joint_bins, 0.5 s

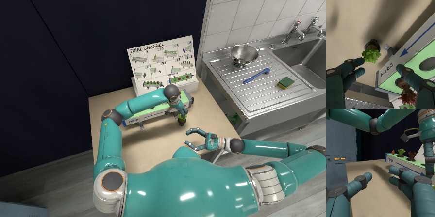R joints 30 79 -61 137 -144 -16 -83, 290 -69 155, 28 96 -6, 95 -27 13, 34, tips 0 -26 145, 12 25 146, -12 25 147. L joints 81 30 -56 98 -112 91 123, 475 -37 148, 22 -20 -95, 71 71 2, 63, tips 0 41 145, 12 -40 147, -12 -40 147. Torso joints 480. Base. Camera -73 67 933, 59 -2 -81, -6 -100 -2

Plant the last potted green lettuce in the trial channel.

128 128 128 128 128 128 128 67 128 128 128 128 128 128 128 128 128 115 131 123 144 121 116 118 130 128 128 128 128 128 128 128 128 128 128 128 128 128
